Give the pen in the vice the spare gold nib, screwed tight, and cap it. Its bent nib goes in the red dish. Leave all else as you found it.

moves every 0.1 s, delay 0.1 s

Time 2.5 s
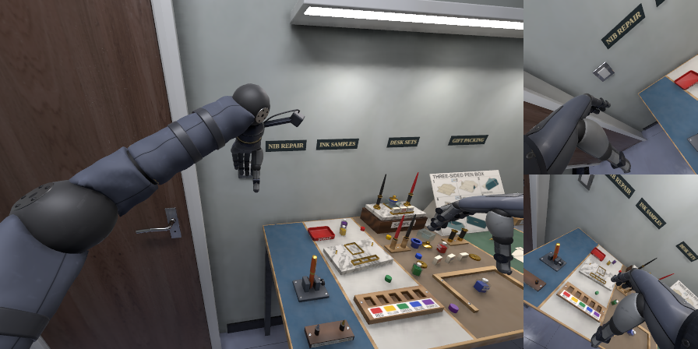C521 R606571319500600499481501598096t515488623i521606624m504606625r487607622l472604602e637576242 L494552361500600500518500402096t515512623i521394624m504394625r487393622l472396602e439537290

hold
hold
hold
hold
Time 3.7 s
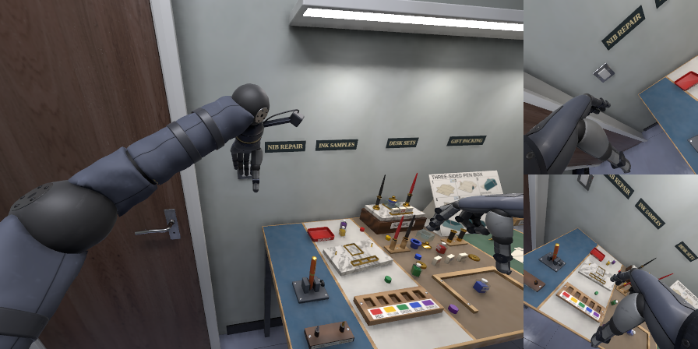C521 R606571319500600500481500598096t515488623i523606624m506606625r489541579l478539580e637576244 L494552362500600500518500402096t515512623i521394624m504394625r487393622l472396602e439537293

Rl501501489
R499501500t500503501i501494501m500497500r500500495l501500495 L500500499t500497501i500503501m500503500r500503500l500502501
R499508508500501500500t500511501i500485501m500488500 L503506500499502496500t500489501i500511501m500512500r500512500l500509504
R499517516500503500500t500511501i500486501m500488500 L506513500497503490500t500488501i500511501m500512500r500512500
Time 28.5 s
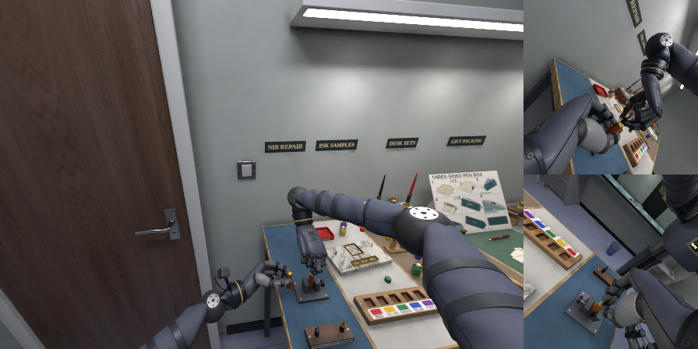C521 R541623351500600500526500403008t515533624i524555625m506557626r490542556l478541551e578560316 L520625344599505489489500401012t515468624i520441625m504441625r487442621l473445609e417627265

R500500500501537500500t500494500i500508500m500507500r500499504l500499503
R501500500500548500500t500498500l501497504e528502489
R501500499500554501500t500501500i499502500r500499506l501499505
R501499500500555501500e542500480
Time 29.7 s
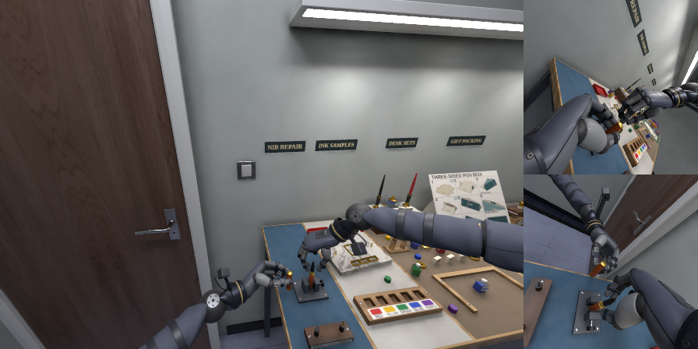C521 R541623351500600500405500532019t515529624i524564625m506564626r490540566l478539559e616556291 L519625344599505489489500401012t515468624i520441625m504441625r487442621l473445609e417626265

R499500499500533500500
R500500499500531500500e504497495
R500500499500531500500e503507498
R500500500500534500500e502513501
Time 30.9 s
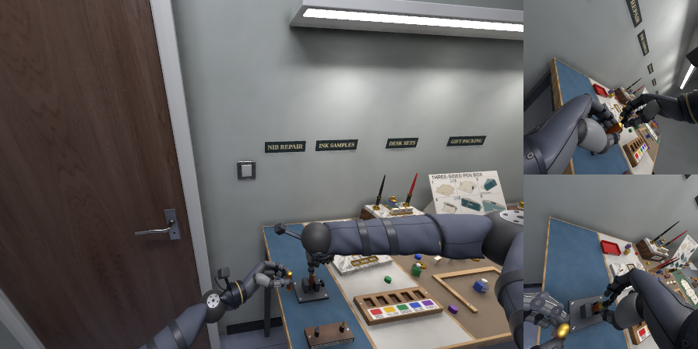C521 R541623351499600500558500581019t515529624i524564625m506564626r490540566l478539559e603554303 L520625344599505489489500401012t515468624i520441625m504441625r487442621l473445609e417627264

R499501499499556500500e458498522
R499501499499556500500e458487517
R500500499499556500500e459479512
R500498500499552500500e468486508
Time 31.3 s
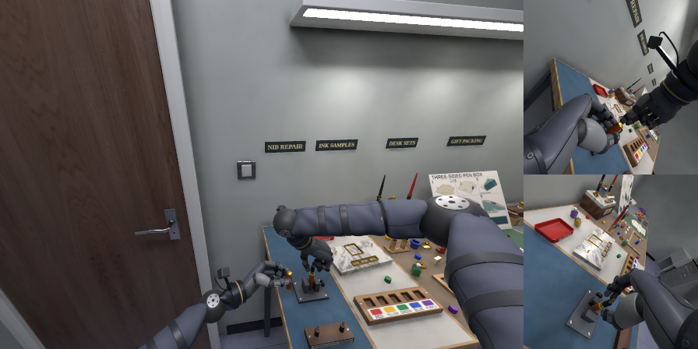C521 R541623351500600500599500511019t515529624i524564625m506564626r490540566l478539559e585552312 L519625344599505489489500401012t515468624i520441625m504441625r487442621l473445609e417627264

R499498500500533500500 Lt500489497r500499500
hold
hold
R501500500
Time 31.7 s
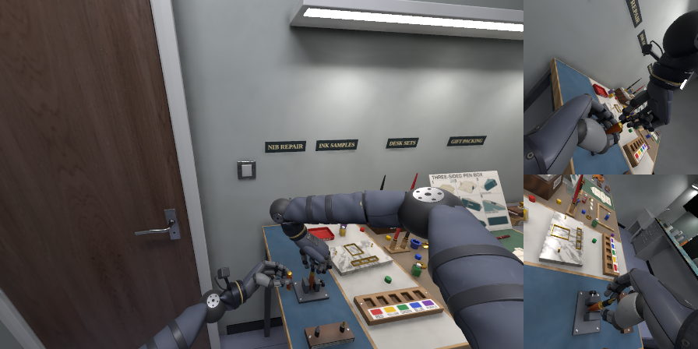C521 R541623351500600500596500471019t515529624i524564625m506564626r490540566l478539559e577549315 L520625344599505489489500401012t514468624i520442625m504441625r487441622l473445609e417627264

Rt500504500i500497500m500495499
Ri500496500m500494499
R500500500500499500500t500504500i500496500
Rt500504500i500496500m500495500
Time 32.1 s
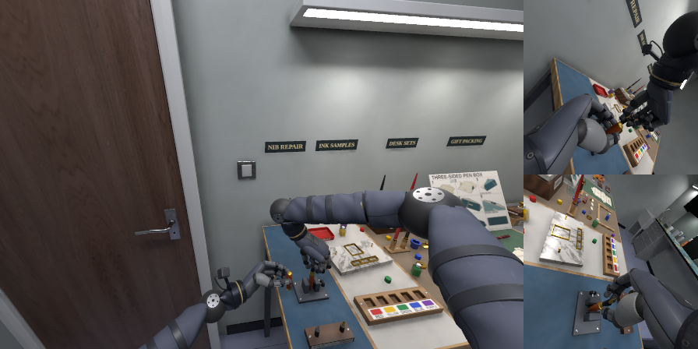C521 R541623351500600500596500472012t515533624i524561625m506559625r490540566l478539559e577549315 L520625344599505489489500401012t514468624i520442625m504441625r487441622l473445609e417627265

R500500500500499500500t500504500i500496500m500496500
R500500500500498500500t500502500i500496500m500496500
R500500499500497500500t500499500i500495500m499500500
R500500499500497500500i500495500
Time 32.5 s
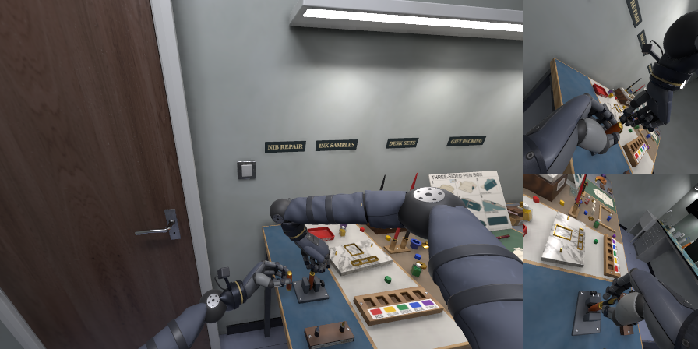C521 R541623351500600500597500474006t515535625i524556625m507556625r490540566l478539559e577549315 L520625344599505489489500401012t514468624i520442625m504441625r487441622l473445609e417627265

R500500500500494500500
R500500500500485500500t500506499i499499499m500498499
R500499500500474500500t500508498i499499499m501497499r500500497l501500498
R500499500500461500500i499499499e516489492
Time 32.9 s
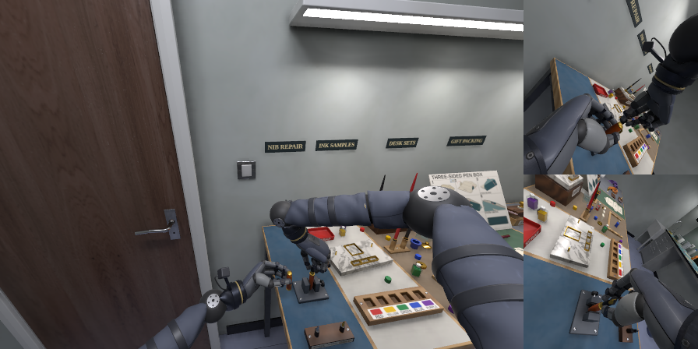C521 R541623351500600500600500491005t515535625i524554625m506555625r490540566l478539559e578548314 L520625344599505489489500401012t514468624i520442625m504441625r487441622l473445609e417627264

R501499500500450500500i499497498m500497499r500500497l501500497
R501499500500446500500t500507498i499496499m500496499r500500497e531489484
R500499500501445500500t500509497i499496498m499495498l501500498 Lt502489497i500508497
R500500499500445500500t501511497r500500497l501501498
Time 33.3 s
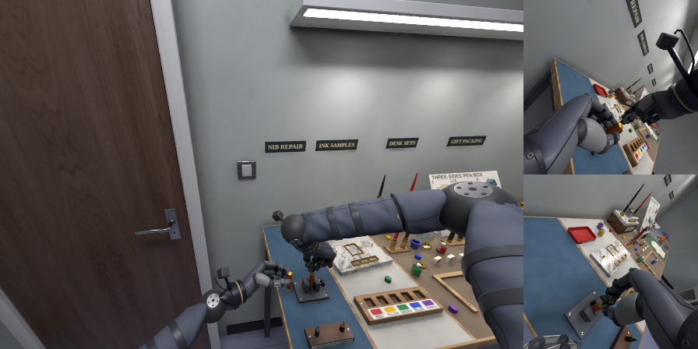C521 R541623351500600500579500561004t515535624i523554625m506555625r490540562l479539556e588544309 L520625344599505489489500401012t514468624i520442625m504441625r487441622l473445609e417627265

R500500499500445500500t501512496i499495498m500495497l500501498e550512472
R501499500500444500500t501512496m500494497r500501497l500500498
R501499500500445501500t500512496i499494498l500500498
R500499500501451501500r500501498l500501498e532507471
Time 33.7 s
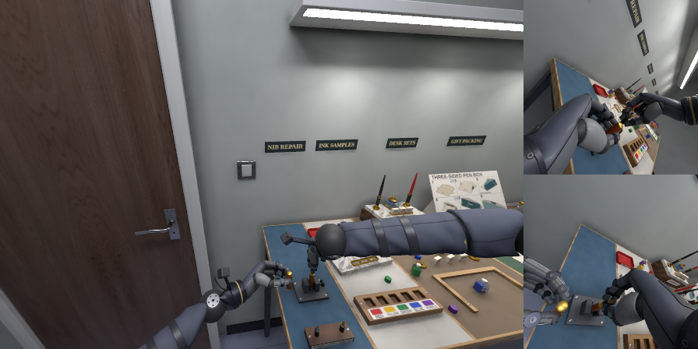C521 R541623351501600499508501600003t516536624i524555625m506555625r490540559l479540553e607547298 L519625344599505489489500401012t515468624i521442625m504441625r487441621l473445609e417626265

R500500500500457501500r500501498
R500500500500461500500
R500500500500465500500
R500499500500468500500r499501499l500501499
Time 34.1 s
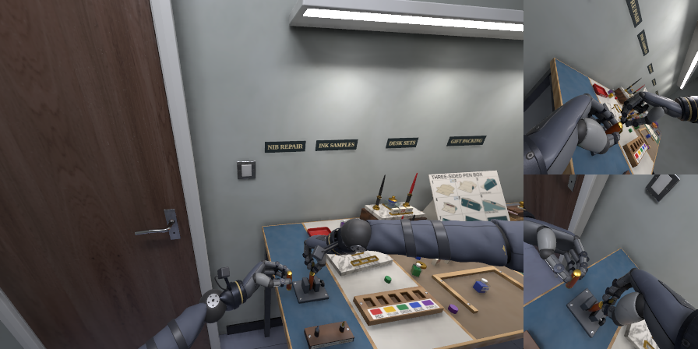C521 R541623351501600500447500585003t516537624i524554625m506555625r490541557l478541552e618549289 L519625344599505489489500401012t515468624i521442625m504441625r487441621l473445609e417627265

R500499500500469500500
R500499500500469500500
R500499500500468500500
R500500500500467500500
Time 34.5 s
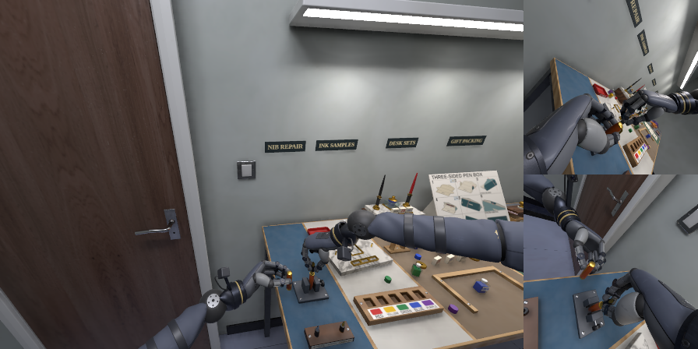C521 R541623351501600500415501552003t516536624i524554625m506555625r490542556l478542551e619552288 L520625344599505489489500401012t515468624i521442625m504441625r487441621l473445609e417627265

R500499500500465501500
R500499499500459501500
R500499499500453500500e477507524
R500499499500449500500
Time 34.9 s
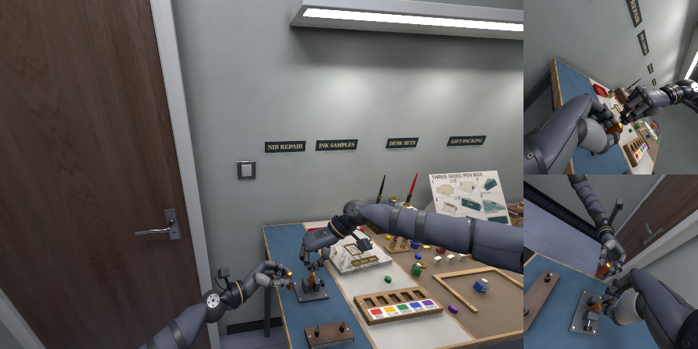C521 R541623351500600500400500498002t516537624i524554625m506555625r490542556l478542551e615558293 L519625344599505489489500401012t515468624i521442625m504441625r487441621l473445609e417626265

R499499499500446500500t499511496r500501500
R500499499500444500500e457503531
R500499499500444500500
R500499499501444499500e456500524
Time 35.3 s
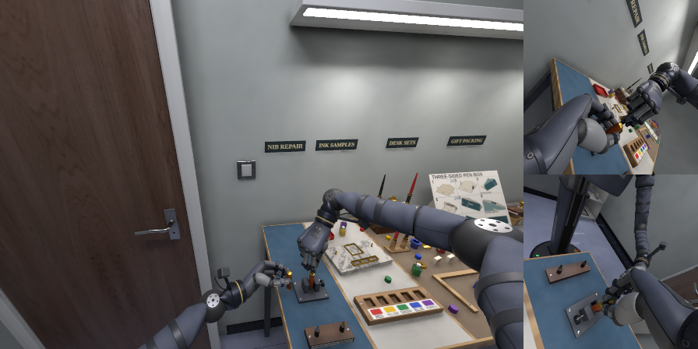C521 R541623351499600500433499426003t516536624i524554625m506555625r490543556l478542551e599561306 L519625344599505489489500401012t515468624i521442625m504441625r487441621l473445609e417627264

R500499499501444499500t499510497i499496499
R500499499500444499500t499512496e464494513
R500499499500447499500
R500499499500465499500
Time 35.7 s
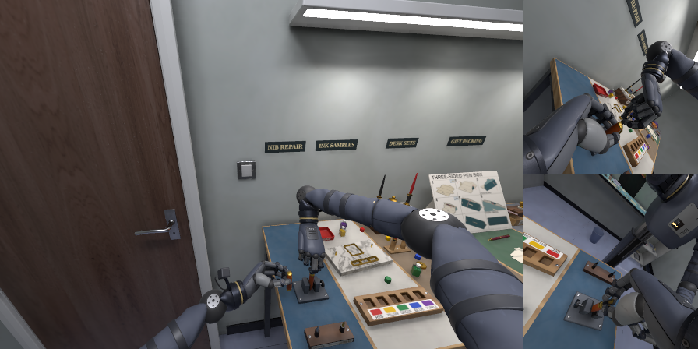C521 R541623351499600500509500400003t516536624i524554625m506554625r490543556l478542551e582560314 L520625344599505489489500401012t515468624i521442625m504441625r487441621l473445609e417627264

R500499499501486499500
R501499499501497499500
hold
Rt499510497i499497499m500495498
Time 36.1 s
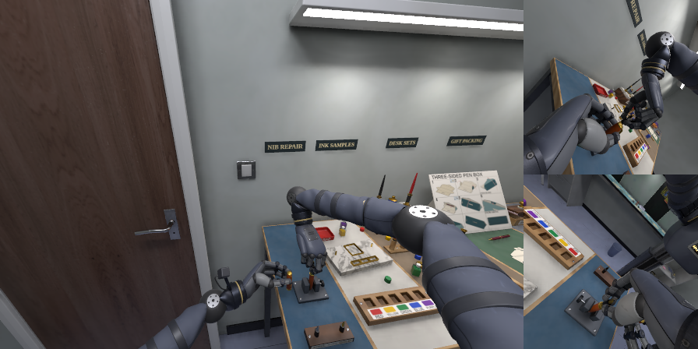C521 R541623351499600499530500405003t516536624i524554625m506554625r490543556l478542551e578559316 L519625344599505489489500401012t515468624i521442625m504441625r487441621l473445609e417627264

Rt500504499i500499499m500498499
R501499499501501500500t500499500i500501500m500501500
R500499499500503500500t500498500i500502500m500502500
R500499500500505500500t500497500i500504500m500503500 Lt503488497r500501500
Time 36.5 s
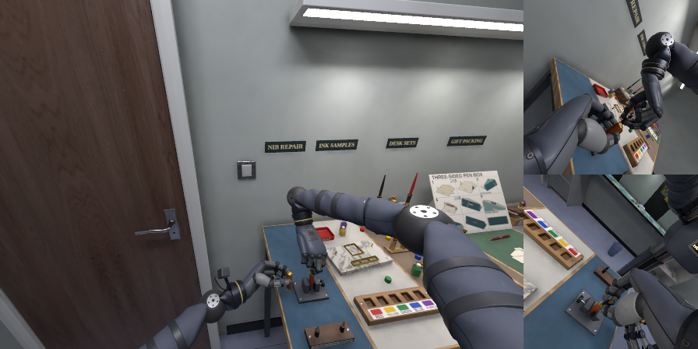C521 R541623351500600500529500404005t516534625i524555625m506555625r490543556l478542551e578559316 L520625344599505489489500401012t515468624i521442625m504441625r487441621l473445609e417627264

R500500500500515500500t500497500i500504500m500504500
R500500500500528500500t500495500i500508500m500508500r500499504l500499501e511500496
R501501500500541500500t500497500l501498505
R501500500500550500500r501497504l500498504
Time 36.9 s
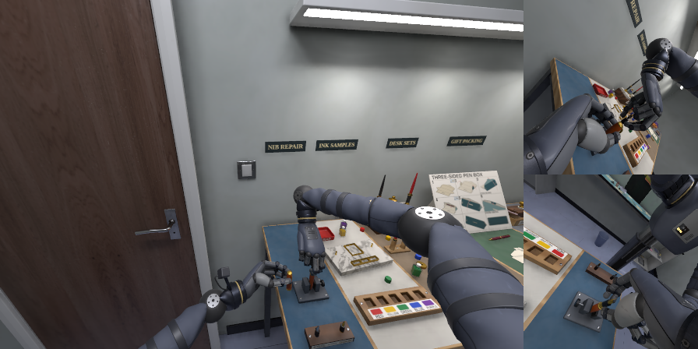C521 R541622351500600500499500400016t515530625i524561625m506561625r490542558l478541552e581560315 L520625344599505489489500401012t516468625i521441625m504441625r487442621l473445609e417626265

R501500499500554500500r500499505l501499506e539501483
R501499499501556501500r500499505
R500499499501556501500r500500504l501499504e547497472
R500499499500556501500l500500502
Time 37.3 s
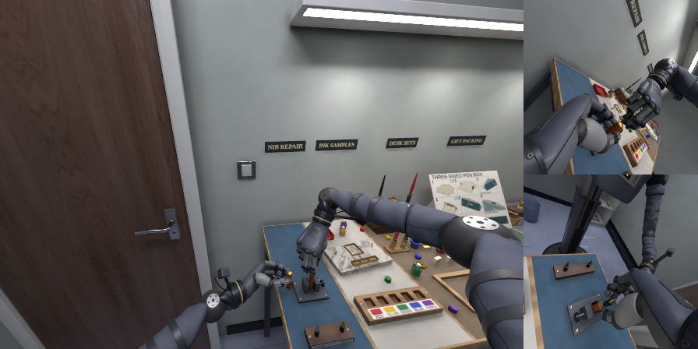C521 R541623351501600500426501432020t516529625i524564625m506564625r490540564l479540558e596560308 L519625344599505489489500401012t516468625i521441625m504441625r487442621l473445609e417626265

R499500500500556501500r500500501l500500501e540494468
R499500500501555500500 Lt501489497r500501500
R499499499501548500500e526487472
R500499499501541501500
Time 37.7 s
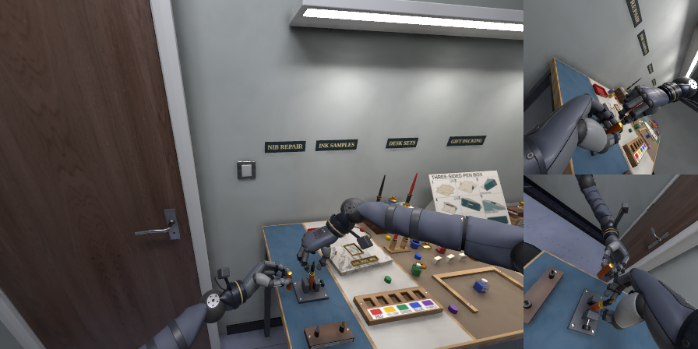C521 R541623351501600499400501508020t516529625i524564625m506564625r490540566l479539560e613558295 L519625344599505489489500401012t516468625i521441625m504441625r487442622l473445609e417627264

R500499500501537500500e510483485
R499500500500534500500
R499500499500532501500
R499500499500531501500e503499496
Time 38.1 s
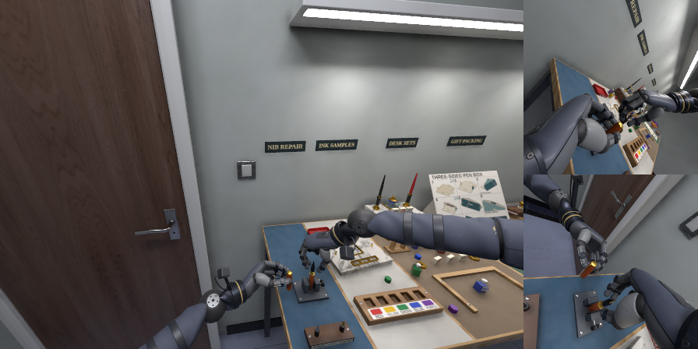C521 R541623351501600500418501558020t516529625i524564625m506564625r490540566l479539560e618551289 L520625344599505489489500401012t516468625i521441625m504441625r487443622l473445609e417626265

R499499499500531500500e503509499
R500501500500534500500e502515502
R500500501500538500500e496515508
R500499502500542500500 Lt500489496r500502499
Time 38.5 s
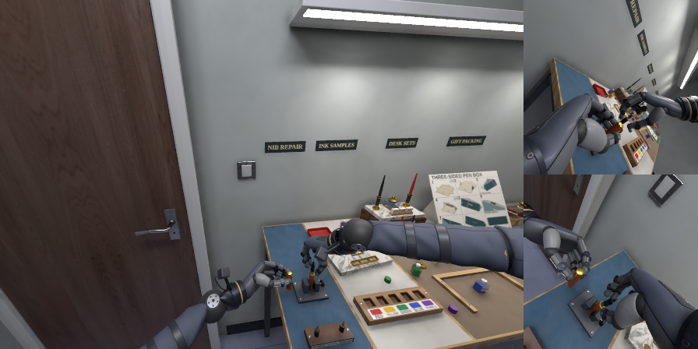C521 R541623351500600499455501589020t516529625i524564625m506564625r490540566l479539560e619553288 L519625344599505489489500401012t516468625i521441625m504441625r487443622l473445609e417627265

R500499502501547500500
R499499501501551500500
R499500500500554500500e461493534
R500500500499556499500
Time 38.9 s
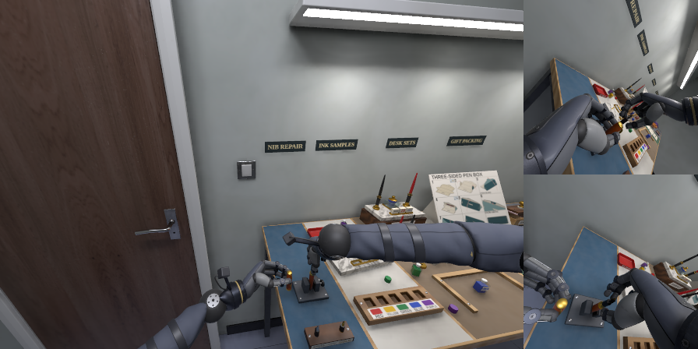C521 R541622351499600500525500597020t516529625i524564625m506564625r490540566l479539560e611555297 L519625344599505489489500401012t515468624i521442625m504441625r487443621l473445609e417626265

R500500500499556499500 Lr501500500
R499500500499556499500e458503526
R500501499499556500500e457493521
R500501499499556500500e458485516
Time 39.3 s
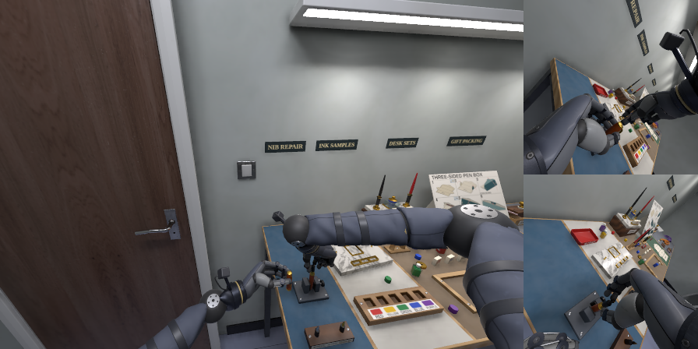C521 R541623351499600500588501547020t516529625i524564625m506564625r490540566l479539560e593555309 L520625344599505489489500401012t515468624i521442625m504441625r488443621l473445609e417627264

R500499500499556499500e460483512
R499498500499549499500e469485507
R499498500500528500500
hold
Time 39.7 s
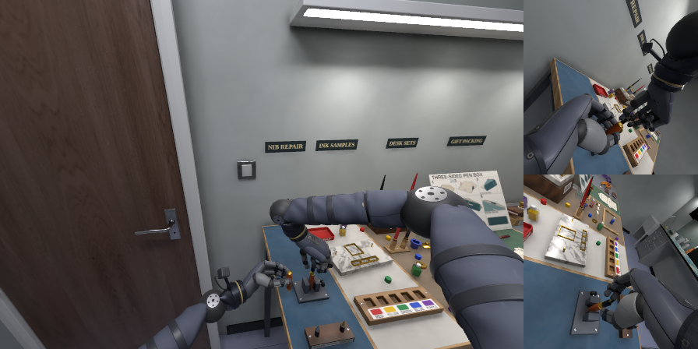C521 R541622351500600500597500474020t516529625i524564625m506564625r490540566l479539560e578548314 L520625344599505489489500401012t515468624i521442625m504441625r488443621l473445609e418627265

R501500499500501500500
R501500500
hold
Rt499506500i500496500m500496500
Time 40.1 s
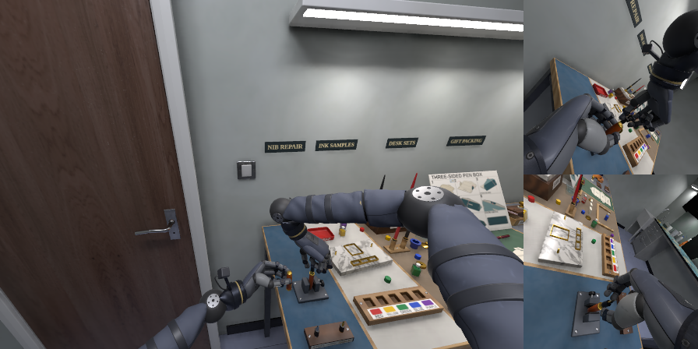C521 R541622351500600500596500471020t516529625i524564625m506564625r490540566l479539560e576548315 L519625344599505489489500401012t515468624i521442625m504441625r488443621l473445609e417627265

R500500500500499500500
Ri500496500m500496500
R500500500500499500500t500505500i500495500m500496500
R500500500500498500500t500500499m500496500
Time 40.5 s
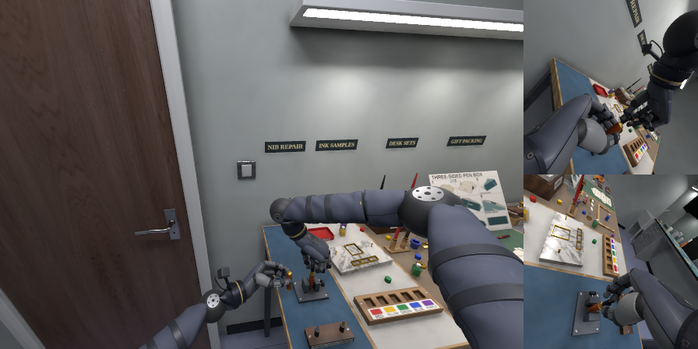C521 R541623351500600500596500472011t515534625i524560625m506560625r490540566l479539560e576548315 L519625344599505489489500401012t515468624i521442625m504441625r488443621l473445609e417627265

R500500500500498500500i500495500m500496500
R501500499500498500500i500495500m500495500
R500500499500497500500i500495500m500495500
R500499500500492500500t500499500i499495500m500495500
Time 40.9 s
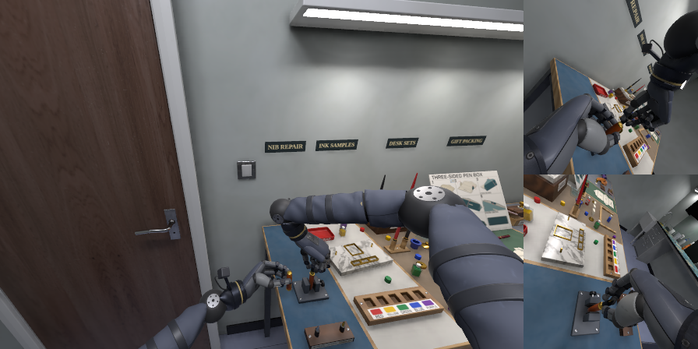C521 R541623351500600500597500475006t515533624i524554626m506555625r490540566l479539560e577548314 L520625344599505489489500401012t515468624i521442625m504441625r488443621l473445609e417627265

R499499500500483500500t501504499i499499499m500500499e506492496
R499500500501471500500t501509498i498497498m500498498r500500498l500500498
R499500500500458500500t501512496i498496497m500497497r500500497l501500497
R500499500500449500500t501511497i498494498m500495498e526487487
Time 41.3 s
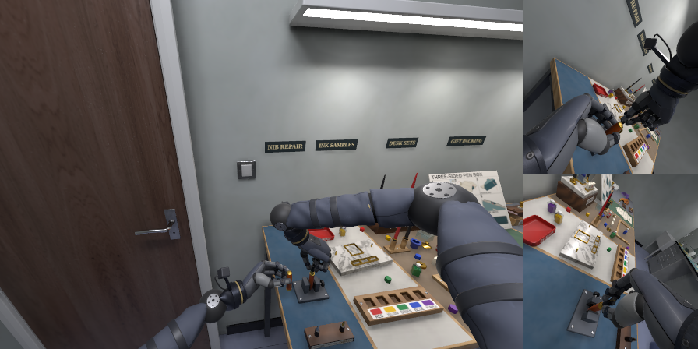C521 R541623351500600500600500509004t515535624i524554626m506554625r490540565l478539559e579546313 L520625344599505489489500401012t515468624i521442625m504441625r488443621l473445609e417627265

R500499500500445500500i499493497m500495497r500500497l501501497
R500499500500445500500r500500497
R500499500500445500500m499495497l500500498e547509476
R500499500500445500500t500510497i498494498r500500497l500500498
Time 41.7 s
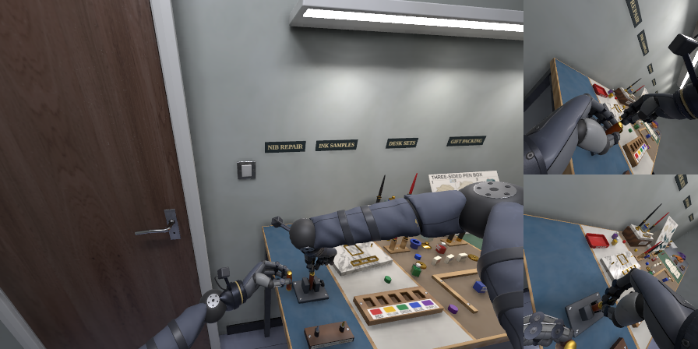C521 R541623351500600500562500579003t515536624i524553625m507554625r490540561l479540555e593542307 L519625344599505489489500401012t515468624i521442625m504441625r488443621l473445609e417627265

R500499500500445500500e551520467
R500499499500446500500m500494498r500501497l500501498
R500499499500452500500
R500499500500457500500t501511497i498493498l500501498
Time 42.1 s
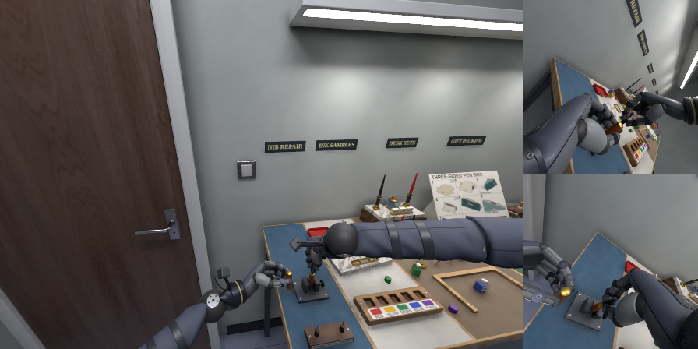C521 R541623351501600500485501599002t515536623i524554625m506554625r490541558l479541553e613550294 L519625344599505489489500401012t515468624i521442625m504441625r488443621l473445609e417627265

R500499500500461501500r500501499e512501486
R500499499500465501500
R500499499500467500500
R500499500500468500500r499501499e502512500
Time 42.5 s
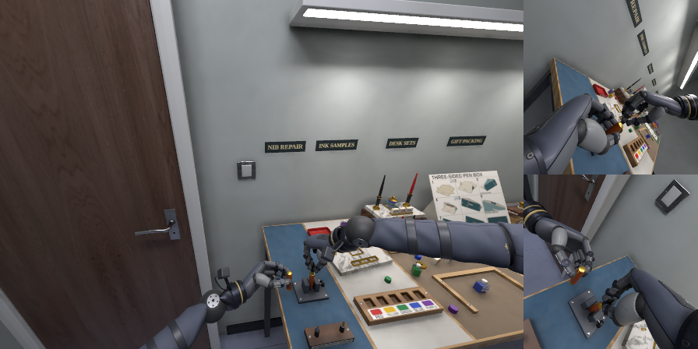C521 R541623351500600500435500576002t515536624i524554626m506554626r490542557l478541551e619551287 L519625344599505489489500401012t515468624i521442625m504441625r488443621l473445609e417627264

R500499500500467500500e502524503
R500499500500465500500e498527507
R500499499500462500500e493526512
R500499499500456500500e486526519
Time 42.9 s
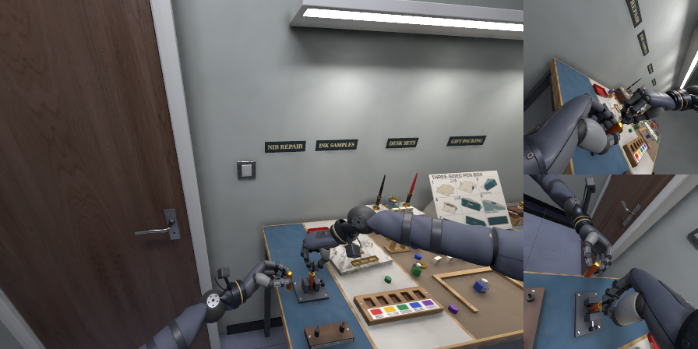C521 R541622351500600500406500535002t515536624i524554626m506554626r490542556l478541551e619559289 L519624344599505489489500401012t515468624i521442625m504441625r488443621l473445609e417626265

R500499499500449500500
R500499499500445500500t501512496i498491497m500492496r500501500
R500499499500443500500
R500499499500443500500e457500531
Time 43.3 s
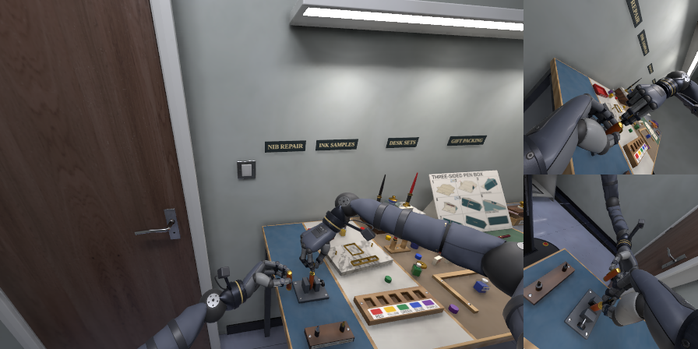C521 R541622351500600500408500460002t515536624i524554626m506554626r490543556l478541551e609567299 L519625344599505489489500401012t515468624i521442625m504441625r488443621l473445609e417626265

R500498499500444500500e455492529
R501498499501444499500
R501498499501444499500e460494519
R501498499500445499500e465488514
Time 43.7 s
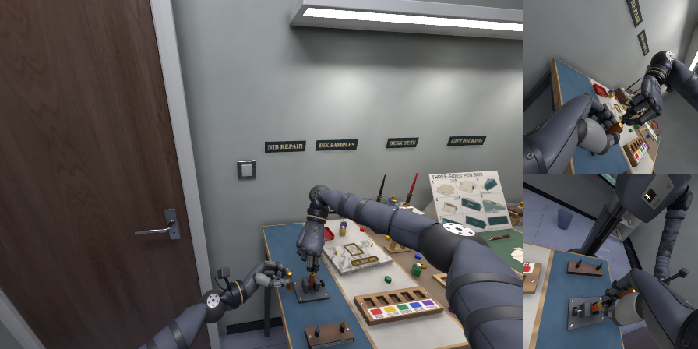C521 R541622351499600500469500405002t516536624i524553626m507554626r490543556l478541551e591567311 L520625344599505489489500401012t515468624i521442625m504441625r488443621l473445609e417627264

R501499499500447499500e470477510
R501499500500465499500
hold
R501500500500498500500
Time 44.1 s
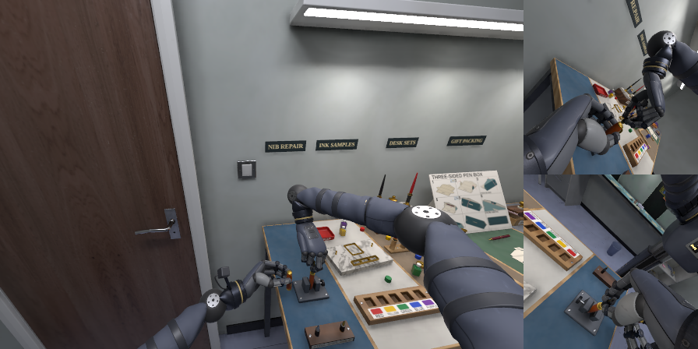C521 R541621351500600500530500405002t516536624i524553626m507554626r490543556l478541551e579559316 L520624344599505489489500401012t515468624i521442625m504441625r488443621l473445609e418626265

hold
R500500500
R500492500
R501483500500502500500
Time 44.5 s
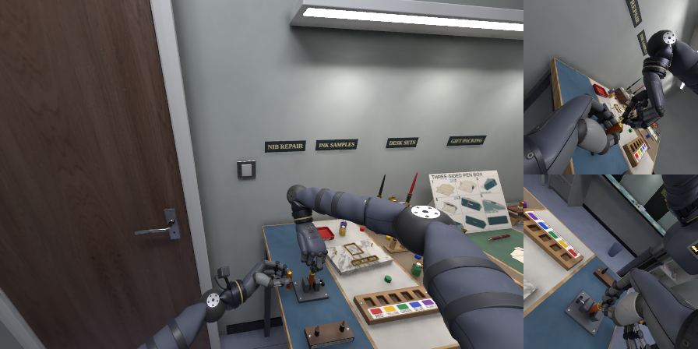C521 R541621351500600500530500405002t516536624i524553626m507554626r490543556l478541551e579559316 L520624344599505489489500401012t515468624i521442625m504441625r488443621l473445609e417626265

R502478503500515500500e504488497
R503477506500531500500
R504484509500543500500
R504494510500549501500e522504493 Lt502489497r499500500
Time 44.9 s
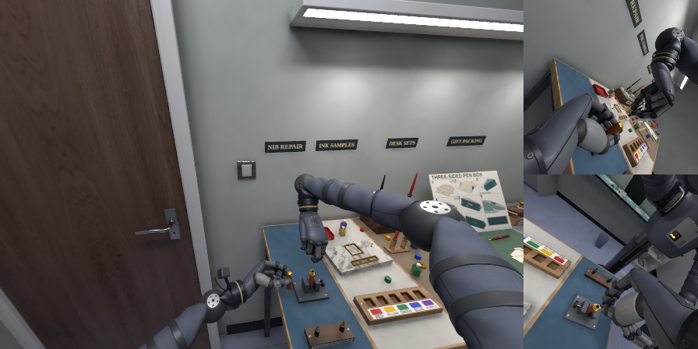C521 R542612353500600500499500400002t516536624i524553626m507554626r490543556l478541551e580556315 L520625344599505489489500401012t515468624i521442625m504441625r488443621l473445609e417627265

R505500511500551501500e528502489
R506501511500551500500e533500484
R505502510500551500500e537501480
R504503510501552500500e540501476
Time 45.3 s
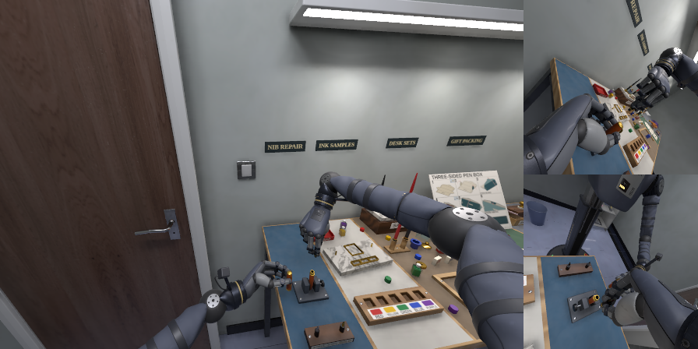C521 R544612358501600500430500428002t516536624i524553626m507554626r490543556l478541551e591557310 L519625344599505489489500401012t515468624i521442625m504441625r487443621l473445609e417627264

R505504511501552500500e538499475
R506504512501551500500e535496473
R506505514502551500500e529494476
R507506516503551499500e524492477
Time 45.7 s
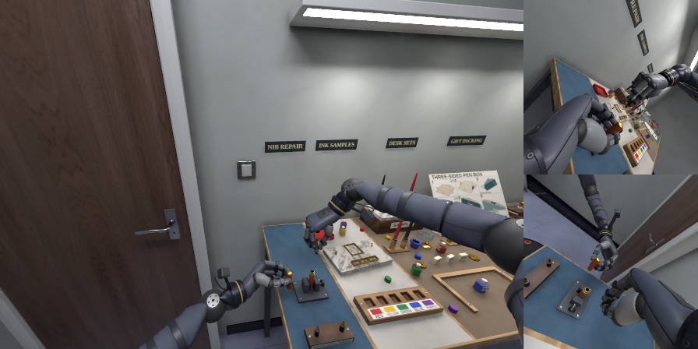C521 R546613363501600500400501498002t516536624i524553626m507554626r490543556l478541551e607557301 L519625344599505489489500401012t515468624i521442625m504441625r487443621l473445609e417627265

R509508524505546497500e511490488
R512511533507540495500e499487498
R515513540509535494500 Lt500489497r500501500
R517515544510531493500e485496513
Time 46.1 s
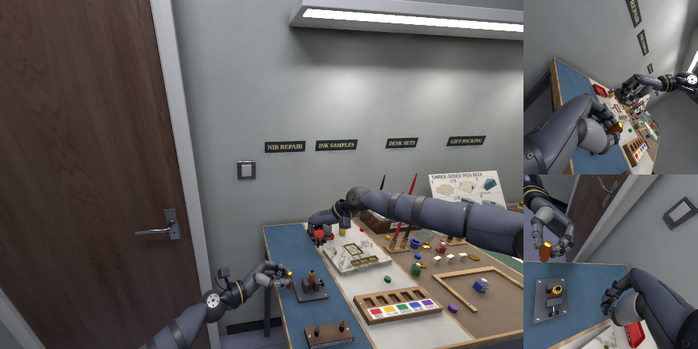C521 R552617375507600504420503560002t516536624i524553626m507554626r490543556l478541551e612552296 L519625344599505489489500401012t515468624i521442625m504441625r487443621l473445609e417627265

R518515545511529492500e483505516
R519516544512528492500e479508519
R518515545514527493500e478512518
R517515545515527494500e473516521
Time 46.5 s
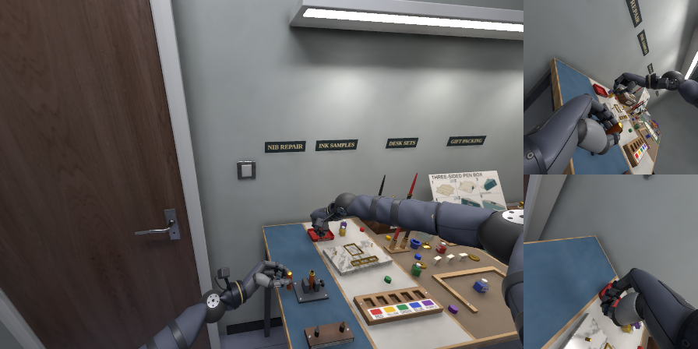C521 R560624395521597513453498588002t516536624i524553626m507554626r490543556l478541551e604553302 L519625344599505489489500401012t515468624i521442625m504441625r487443622l473445609e417627265

R517516545515527495500
R517515544516526495500
R515513538515522496500
R512511530512517497500
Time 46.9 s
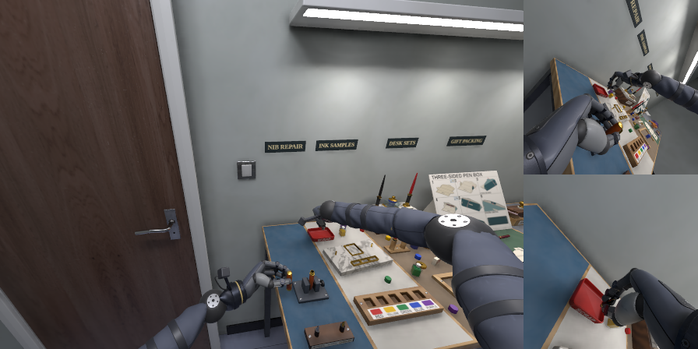C521 R568630414534591523490480597002t516536624i524553626m507554626r490543556l478541551e591561311 L520625344599505489489500401012t515468624i521442625m504441625r487443622l473445609e417627264

R507506517507510497500
R502502505503504498500
hold
hold
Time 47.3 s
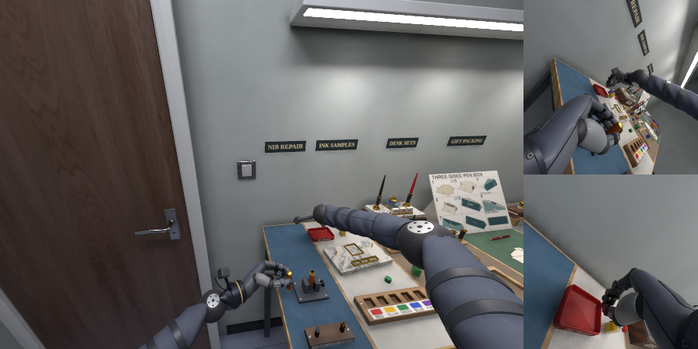C521 R571632420539589526502471596002t516536624i524553626m507554626r490543556l478541551e582568315 L520625344599505489489500401012t515468624i521442625m504441625r487443622l473445609e417627264

R499510500
R498519499
R498520499
R500515499
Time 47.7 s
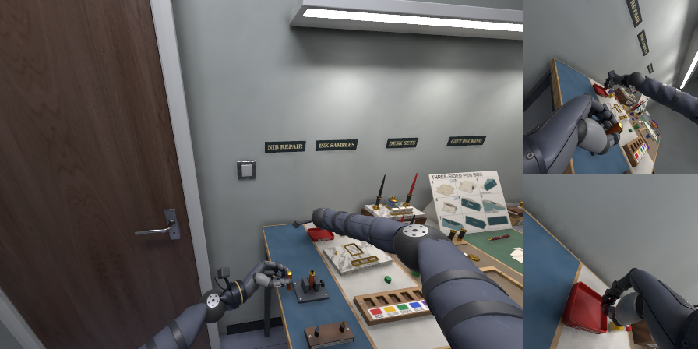C521 R571637420539588526502471596002t516536624i524553626m507554626r490543556l478541551e581570315 L520625344599505489489500401012t515468624i521442625m504441625r487443622l473445609e417627264

R500511498
R499509499
R499505500
Lr500502499
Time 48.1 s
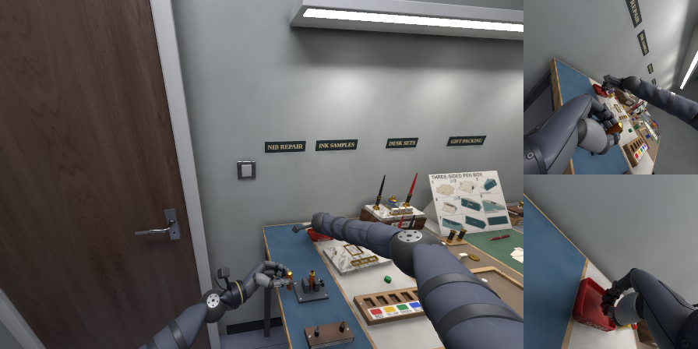C521 R571642420539588526502471596002t516536624i524553626m507554626r490543556l478541551e580574315 L519625344599505489489500401012t515468624i521442625m504441625r487443622l473445609e417627265

hold
hold
hold
hold
Rt501506498i499496498m499496498
